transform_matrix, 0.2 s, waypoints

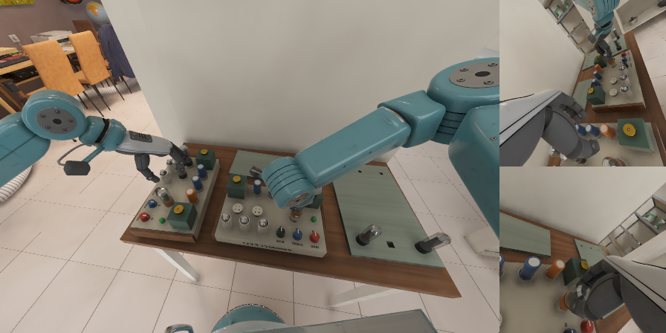R 380 -175 130, 1 0 -100, 49 -87 1, 23, tips 15 28 124, 21 66 125, 4 65 125. L 460 175 215, 1 1 -100, -43 90 0, 45, tips 15 -17 124, 21 -77 125, 4 -77 125. Base. Head -6 47. Camera 145 -9 552, 68 -7 -73, -11 -99 0
right matrix: 0.874 0.485 0.010 0.380 0.485 -0.874 -0.003 -0.175 0.007 0.008 -1.000 0.130; gripper: 0.023; thumb: 0.015 0.028 0.124; index: 0.021 0.066 0.125; middle: 0.004 0.065 0.125
left matrix: -0.902 -0.431 0.005 0.460 -0.431 0.902 0.005 0.175 -0.007 0.003 -1.000 0.215; gripper: 0.045; thumb: 0.015 -0.017 0.124; index: 0.021 -0.077 0.125; middle: 0.004 -0.077 0.125
base: 0.000 0.000 0.000
head: -0.108 0.812

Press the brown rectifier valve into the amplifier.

right matrix: 0.875 0.485 0.010 0.380 0.485 -0.875 -0.003 -0.175 0.007 0.008 -1.000 0.125; gripper: 0.009; thumb: 0.017 0.048 0.118; index: 0.020 0.054 0.121; middle: 0.005 0.058 0.122
left gripper: 0.044; thumb: 0.016 -0.017 0.124
